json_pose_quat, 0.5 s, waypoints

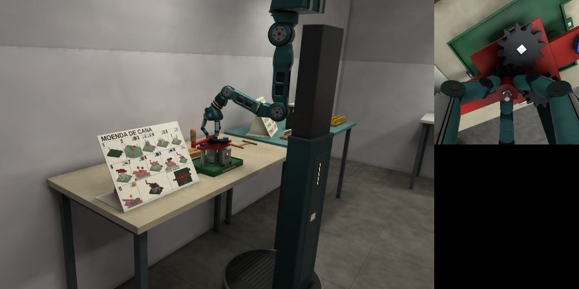R 358 123 164, 0 0 -100, -81 -59 0, 20, tips 0 -17 151, 16 9 150, -16 10 151. Base. Camera -721 1325 576, 63 -73 -27, -75 -66 4
{"arm": {"position": [0.358, 0.123, 0.164], "rotation": [0.002, -0.891, 0.454, 0.000], "gripper": 0.020, "thumb": [0.000, -0.017, 0.151], "index": [0.016, 0.009, 0.150], "middle": [-0.016, 0.010, 0.151]}, "base": [0.000, 0.000, 0.000]}

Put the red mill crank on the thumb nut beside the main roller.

{"arm": {"position": [0.358, 0.124, 0.164], "rotation": [0.004, -0.891, 0.453, 0.002], "gripper": 0.023, "thumb": [0.000, -0.018, 0.151], "index": [0.018, 0.010, 0.151], "middle": [-0.018, 0.010, 0.151]}}
